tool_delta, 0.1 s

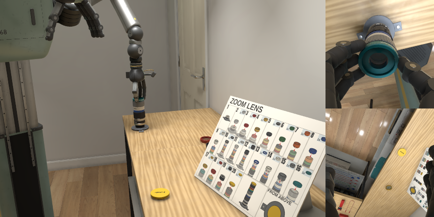R -256 14 1001, 0 100 0, 77 0 64, 126, tips 0 -75 145, 23 74 147, 0 74 147, -23 74 147. L -139 351 1653, -1 100 0, -17 0 -99, 51, tips 0 33 145, 23 -28 146, 0 -36 147, -23 -28 146. Base. Camera 1363, -1 24 97, 100 5 0

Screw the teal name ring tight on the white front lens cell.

R500500500 L500500500500500497501t500501500i500499500m500499500r500499500 B500500500
